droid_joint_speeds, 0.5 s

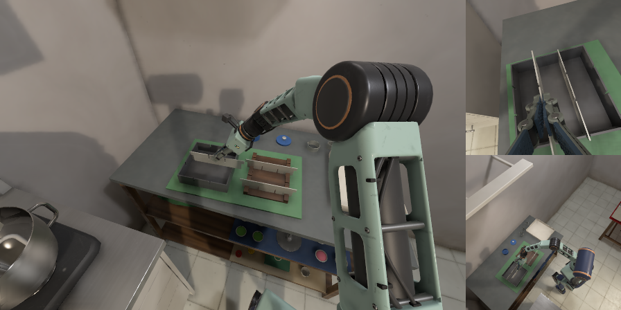R joints -35 43 8 89 46 43 78, 393 522 132, -20 58 -79, 94 33 0, 1. Torso joints 346. Base. Head 33 46. Camera -12 179 684, 58 38 -72, 55 -84 0

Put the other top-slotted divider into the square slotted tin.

[-0.13, 0.10, 0.01, -0.10, 0.00, -0.08, 0.10, 1.00, 0.000, 0.000, 0.000, 0.000, 0.00, 0.00]
